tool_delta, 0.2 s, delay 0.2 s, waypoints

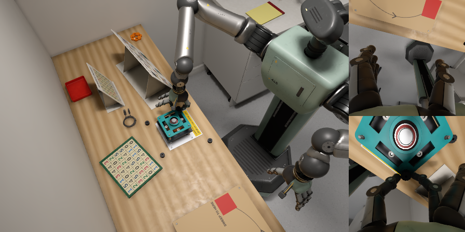R -22 1100 712, -5 100 1, -97 -5 22, 23, tips 0 -23 145, 23 103 128, 0 17 148, -23 103 128. L 368 944 258, 0 100 0, -61 0 80, 126, tips 0 76 145, 23 -74 147, 0 -74 147, -23 -74 147. Base. Camera 1222, -3 86 51, 100 4 0

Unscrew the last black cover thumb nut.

R498499496500494604508t500494500i500500500m500505500r500500500 L501500501501500500500
